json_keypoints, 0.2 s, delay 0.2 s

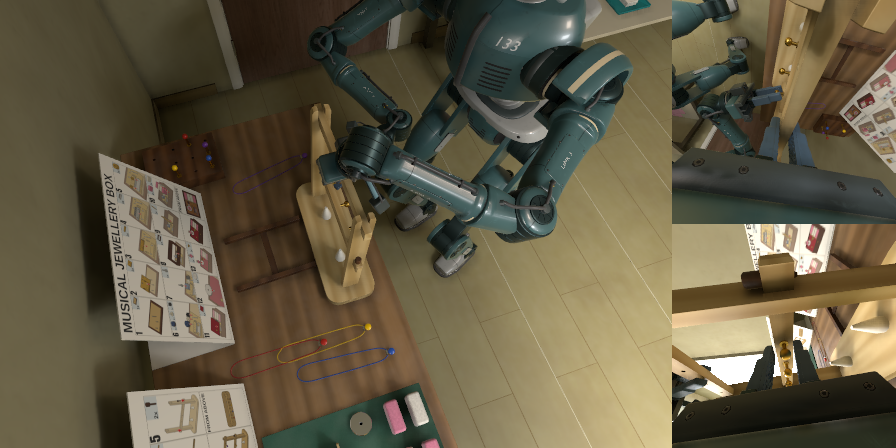R 475 -12 171, 98 17 -5, -2 -15 -99, 26. L 511 53 328, -11 -42 -90, 95 -30 3, 14. Base. Camera 796 449 1097, -24 -36 -90, -81 58 -2
{"right": {"points": [357.3, -32.5, 177.1, 476.0, -8.7, 194.3, 474.9, -15.6, 148.4]}, "left": {"points": [523.4, 103.3, 435.7, 526.8, 47.6, 328.1, 494.8, 57.5, 327.2]}, "base": [0.0, 0.0, 0.000]}

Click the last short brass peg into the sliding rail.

{"right": {"points": [358.0, -32.0, 176.4, 476.7, -8.3, 193.4, 475.6, -15.1, 147.5]}, "left": {"points": [524.8, 101.1, 436.7, 536.0, 44.6, 327.8, 483.0, 61.0, 327.9]}, "base": [0.1, -0.1, 0.000]}
